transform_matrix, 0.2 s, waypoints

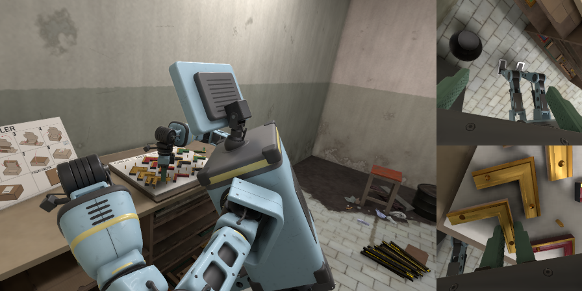R 453 -195 919, 0 0 -100, 26 -97 0, 15. L 371 382 1043, 1 -26 -97, 0 -97 26, 110. Base. Camera 64 816 1486, 14 -93 -34, -98 -19 11
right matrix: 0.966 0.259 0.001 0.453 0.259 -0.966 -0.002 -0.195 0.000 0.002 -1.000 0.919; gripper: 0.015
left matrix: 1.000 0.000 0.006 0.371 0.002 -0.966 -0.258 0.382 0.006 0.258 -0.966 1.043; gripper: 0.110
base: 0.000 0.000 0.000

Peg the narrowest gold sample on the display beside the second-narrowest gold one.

right matrix: 0.966 0.259 0.000 0.453 0.259 -0.966 -0.001 -0.195 0.000 0.001 -1.000 0.911; gripper: 0.000
